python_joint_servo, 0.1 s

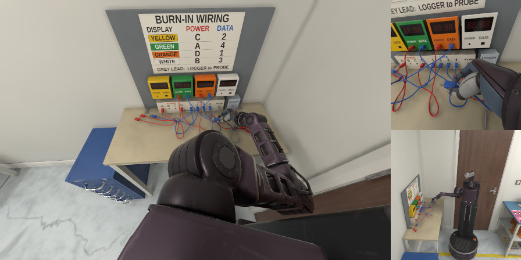R joints -52 3 82 109 79 -47 26, 42 -547 112, 71 3 -71, 4 -100 0, 4, tips 13 27 104, 13 50 105, 6 38 53, -9 36 47, -18 35 43. Torso joints 695. Base. Head -78 52. Camera 63 -76 610, 13 -60 -79, -98 -21 0
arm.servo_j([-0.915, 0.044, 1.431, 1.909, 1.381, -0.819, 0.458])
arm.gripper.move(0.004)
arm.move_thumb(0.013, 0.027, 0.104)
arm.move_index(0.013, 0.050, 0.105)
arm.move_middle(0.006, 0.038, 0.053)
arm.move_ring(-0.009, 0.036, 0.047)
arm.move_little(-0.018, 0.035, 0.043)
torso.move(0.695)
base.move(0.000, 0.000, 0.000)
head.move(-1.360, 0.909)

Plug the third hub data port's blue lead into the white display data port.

arm.servo_j([-0.881, 0.062, 1.451, 1.934, 1.145, -0.803, 0.733])
arm.gripper.move(0.000)
arm.move_thumb(0.016, 0.049, 0.095)
arm.move_index(0.017, 0.028, 0.095)
arm.move_ring(-0.009, 0.035, 0.047)
arm.move_little(-0.018, 0.034, 0.043)
